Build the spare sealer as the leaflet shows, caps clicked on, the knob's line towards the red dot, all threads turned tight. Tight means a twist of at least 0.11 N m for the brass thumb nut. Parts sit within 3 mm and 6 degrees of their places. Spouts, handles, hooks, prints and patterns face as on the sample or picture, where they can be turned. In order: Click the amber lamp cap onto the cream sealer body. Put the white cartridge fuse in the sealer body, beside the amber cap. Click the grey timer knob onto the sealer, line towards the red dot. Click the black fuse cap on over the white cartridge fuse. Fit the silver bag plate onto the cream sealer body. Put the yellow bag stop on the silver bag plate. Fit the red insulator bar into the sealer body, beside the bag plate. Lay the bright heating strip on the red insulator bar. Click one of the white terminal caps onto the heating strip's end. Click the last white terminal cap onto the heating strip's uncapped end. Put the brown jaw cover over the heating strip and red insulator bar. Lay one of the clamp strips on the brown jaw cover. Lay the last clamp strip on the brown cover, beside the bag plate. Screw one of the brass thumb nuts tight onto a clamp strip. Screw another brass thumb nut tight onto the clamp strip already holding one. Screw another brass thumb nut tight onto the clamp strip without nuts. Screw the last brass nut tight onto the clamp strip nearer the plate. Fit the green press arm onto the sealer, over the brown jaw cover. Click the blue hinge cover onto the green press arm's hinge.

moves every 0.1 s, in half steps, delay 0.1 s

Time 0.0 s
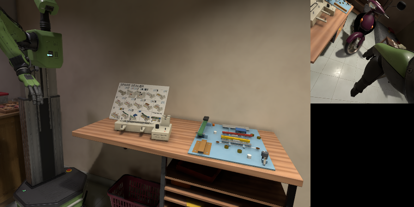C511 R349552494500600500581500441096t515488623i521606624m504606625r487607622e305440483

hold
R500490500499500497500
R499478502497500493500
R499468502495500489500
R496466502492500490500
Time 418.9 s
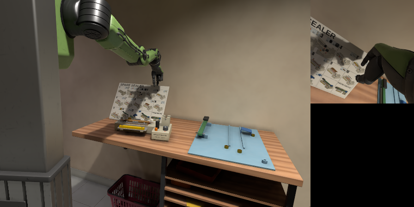C511 R509534581500600498543502590019t515523624i515570625m507544574r490540566e479491490

R494500501 B501500489
R494500501 B504500492
B513500486
B524499473
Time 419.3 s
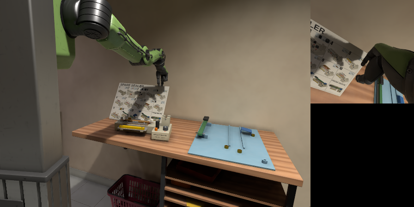C511 R515534579500600498547502588019t515523624i515570625m507544574r490540566e483491488

R504506505 B534499461
R507506504 B544498451
B552497442
B559496433
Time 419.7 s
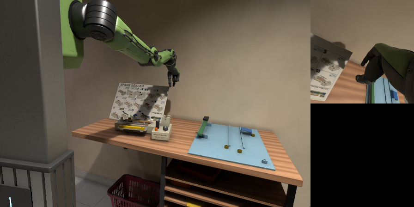C511 R539534580500600498557501582019t515523624i515570625m507544574r490540566e493492493

R502502501 B564496428
R504502501 B568495424
B570495420
B571494419
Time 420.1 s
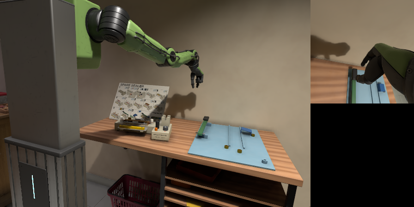C511 R580534574500600498573502568019t515523624i515570625m507544574r490540566e516491499

B570495421
B568495423
B564495428
B558496433
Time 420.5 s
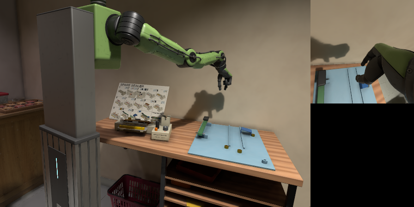C511 R621534559499600498587502549019t515523624i515570625m507544574r490540566e542491500

B551496442
R497498498501500498500 B543497452
B534498462
R494498501 B524499476
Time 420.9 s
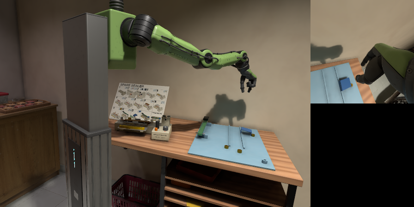C511 R649534542499600498594501534019t515523624i515570625m507544574r490540566e561492496

B513499486
R493496503 B505499491
B500499482
R496496495 B499499469
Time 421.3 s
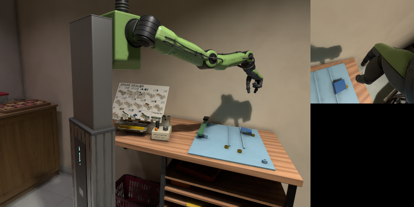C511 R654534539499600499595501531019t515523624i515570625m507544574r490540566e567492496

B499499463
B500499474
hold
R499500509
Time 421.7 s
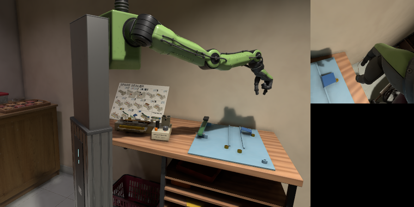C511 R658534520499600499597501523019t515523624i515570625m507544574r490540566e567492486

hold
R499498502500500500500
hold
R501500496
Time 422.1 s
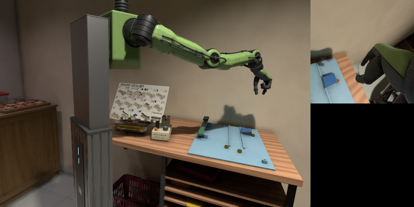C511 R657534522499600499597501523019t515523624i515570625m507544574r490540566e568492486

hold
hold
hold
hold
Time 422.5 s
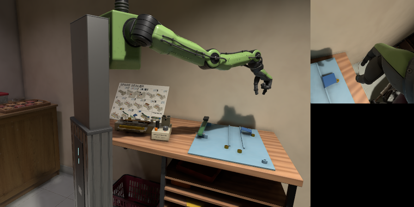C511 R657534522499600499597501523019t515523624i515570625m507544574r490540566e567492486

B500500500
R500506500e500506500
R500516500e500516500
R499528502e500528500
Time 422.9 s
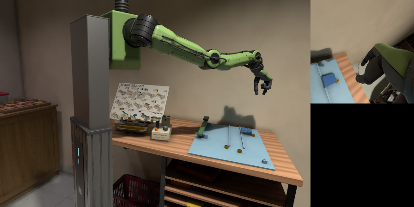C511 R657535522499600499597501523019t515523624i515570625m507544574r490540566e567492486

R500536500e500536500
R500546500e500542500
R500554500e500546500
R500552500e500546500
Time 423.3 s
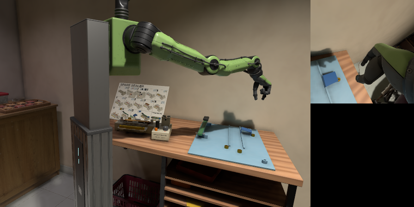C511 R657543522499600499597501523019t515523624i515570625m507544574r490540566e567499486

R499546502e500546500
R500542500e500544500
R500542500e500544500
R500544500e500544500
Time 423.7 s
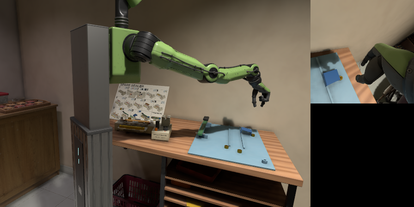C511 R657553522499600499597501523019t515523624i515570625m507544574r490540566e567509486

R500540500e500544500
R500542500e500544500
R500544500e500544500
R500546500e500544500
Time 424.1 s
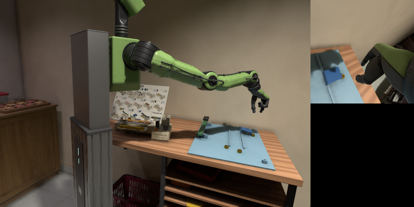C511 R657562522499600499597501523019t515523624i515570625m507544574r490540566e567518486

R500546500e500546500
R500544500e500546500
R500546500e500546500
R500546500e500546500
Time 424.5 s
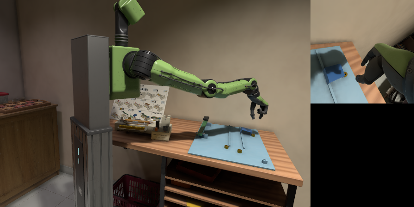C511 R657572522499600499597501523019t515523624i515570625m507544574r490540566e567528486

R499546502e500546500
R499544502e500546500
R499542502e500546500
R500542500e500546500
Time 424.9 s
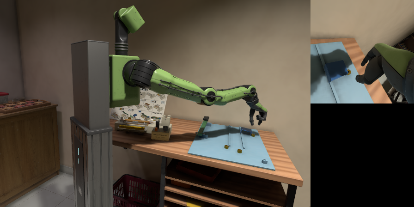C511 R657581522499600499597501523019t515523624i515570625m507544574r490540566e567537486

R500536500e500546500
R500526500e500536500
R500514500
hold
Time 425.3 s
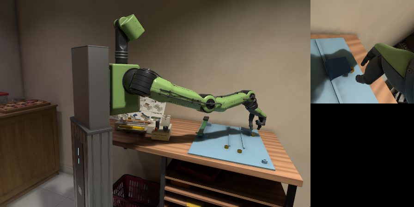C511 R657588522499600499597501523019t515523624i515570625m507544574r490540566e568546486

R498502499
hold
hold
hold
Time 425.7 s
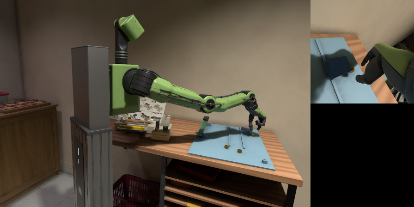C511 R657589522499600499597501523019t515523624i515570625m507544574r490540566e567547486

R501514513501496498500
R503528524501492498500
R504538527501492498500
R504538519501494498500
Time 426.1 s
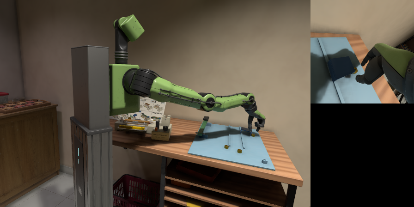C511 R658592525500600499596501527019t515523624i515570625m507544574r490540566e568545488

R502534508501496498500
R501524503
R500514500501500498500
hold
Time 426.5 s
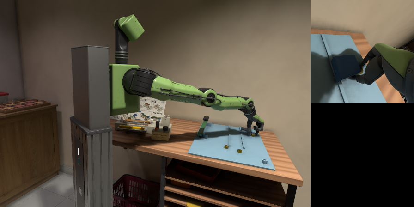C511 R658598527501600500596499529019t515523624i515570625m507544574r490540566e568539490

hold
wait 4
R499500497
hold
hold
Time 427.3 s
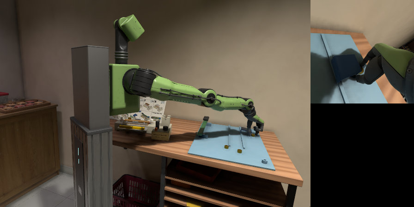C511 R658599526501600500596499529019t515523624i515570625m507544574r490540566e568539489

R500500500
hold
Rt500505500i500496500
R499500502502504497500
R496498502i500496500
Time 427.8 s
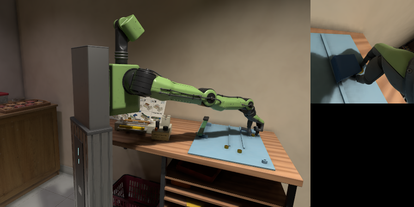C511 R658599526501600500596499529018t515524624i515570625m507544574r490540566e568539489

Rt500504500i500496500
Rt500504500i500496500
Ri500496500
Rt500504500i500496500
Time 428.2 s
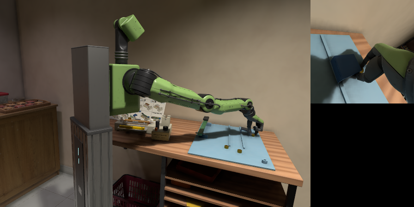C511 R658599527502600501596497527010t515530624i515565625m507544574r490540566e567546488

Rt500501500i500499500
Rt500505498i500495498m500500498r500501498
Rt500506498i501494498m500500497r500500497
Rt500508498i501493498m500500497r500500497
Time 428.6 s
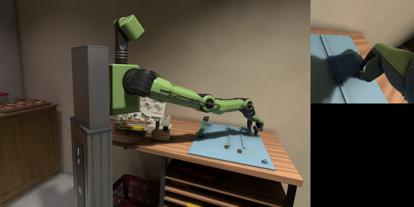C511 R658599527502600501596497527008t515531624i515563625m507544574r490540566e567546488

Rm500500497r500500497
Rm500500497r500500497
Rm500500497r500500497
R500500500m500500497r500500497
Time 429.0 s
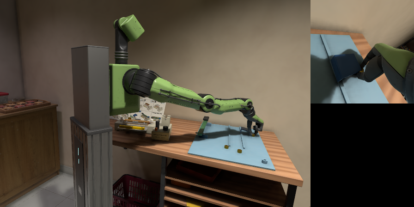C511 R658599527502600501596497527007t515532624i515563625m507544570r490540562e567546488

hold
Rt501506498m500500497r500501498
R501500498501500498500
R502498497501502498500
R503492495r500501499
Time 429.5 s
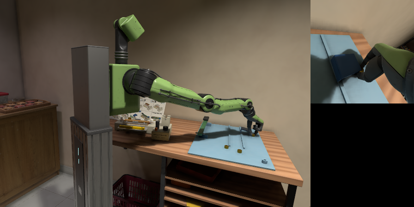C511 R658599527503600501596497527007t515532624i515563625m507544566r490541558e567546488

R506482494
R506472494500502500500
R504462493
R503466495
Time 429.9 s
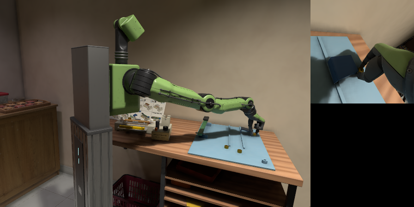C511 R659596526503600501597497526007t515532624i515563625m507544565r490542557e567545488

R502480497
hold
hold
hold
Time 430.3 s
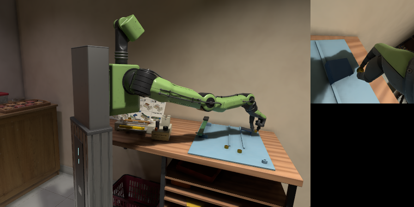C511 R660591525503600501597497525007t515532624i515563625m507544565r490542557e568545487

hold
R500492500e502490501
R500482500e502478501
R499470502e500468500
R497464501e500464500
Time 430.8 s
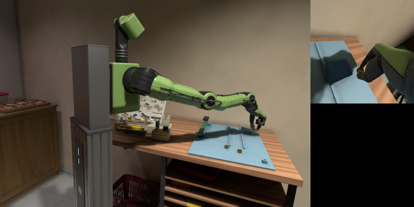C511 R660589525503600501597497525007t515532624i515563625m507544565r490542557e568543487

R499456502e500456500
R500448500e502452501
R500440500e502450501
R500442500e500452500
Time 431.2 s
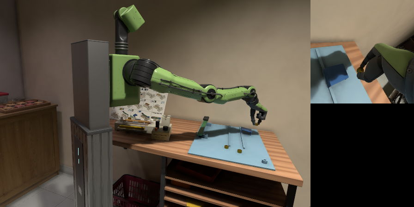C511 R660579525503600501597497525007t515532624i515563625m507544565r490542557e568534488

R498450499e500454500
R498456499e500454500
R500454500e500452500
R500452500e500452500
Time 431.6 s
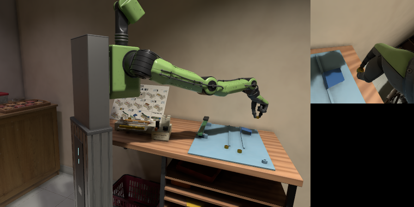C511 R660568525503600501597497525007t515532624i515563625m507544565r490542557e568524487

R500450500e500452500
R500452500e500454500
R500456500e500456500
R500456500e500456500
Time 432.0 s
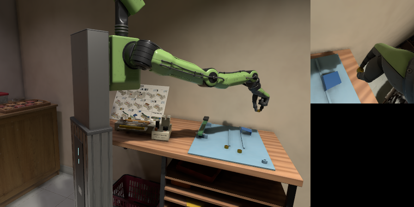C511 R660558525503600501597497525007t515532624i515563625m507544565r490542557e568514487

R500458500e500456500
R500458500e500458500
R497462501e500460500
R497456501e500458500
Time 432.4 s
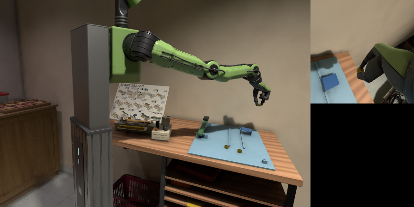C511 R660550525503600501597497525007t515532624i515563625m507544565r490542557e568505487

R500452500e500454500
R500456500e500456500
R500456500e500456500
R500456500e500456500
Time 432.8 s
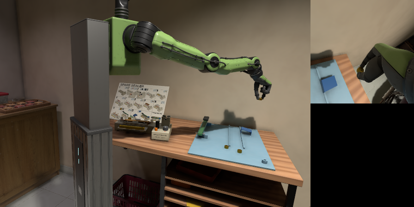C511 R660541525503600501597497525007t515532624i515563625m507544565r490542557e568496487

R500456500t502506499e500456500
R498458499e500456500
R498458499e500454500
R499464502e500454500
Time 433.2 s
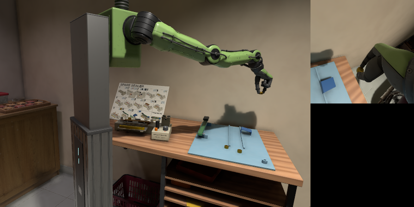C511 R660531525503600501597497525007t516531624i515562625m507544565r490542557e568487487

R499474502e500464500
R499484502e500478500
R500492500
hold
